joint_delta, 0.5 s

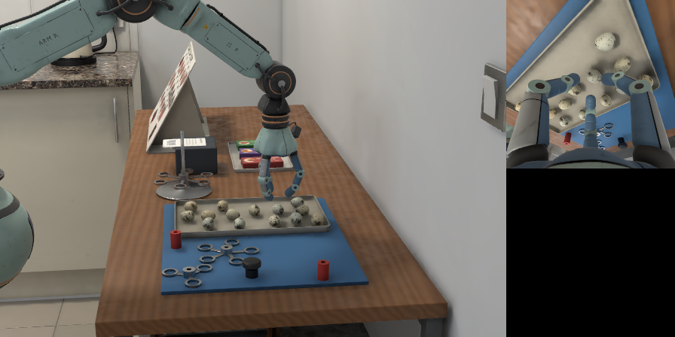R joints 19 51 70 3 51 76, 580 -199 68, 1 0 -100, -12 -99 -1, 38, tips 0 -27 147, 24 14 146, -23 14 147. Torso joints 291. Base. Camera -391 -1524 637, 54 79 -30, 82 -57 -1

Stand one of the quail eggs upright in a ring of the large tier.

R493522497500481506501t500500500i500500500m499500500 B500500500
